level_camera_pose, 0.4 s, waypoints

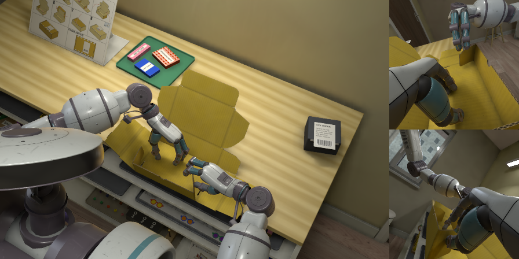R 33 1302 836, -56 70 44, -56 -71 43, 35, tips 21 30 153, 30 86 155, 6 86 154. L -60 1360 958, -2 96 -29, -95 6 30, 47, tips 22 -24 153, 30 -91 154, 6 -92 154. Base. Camera 2206, 2 78 63, 100 -3 0
R508825459444570544444429543035t500500500i500500500m500500500 L485840490498596471405506530047t500500500i500500500m500500500 B500500500

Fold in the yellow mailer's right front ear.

R497830460442573535437432537036t500499500 L485842490497596471405507530047t495500501m500499502
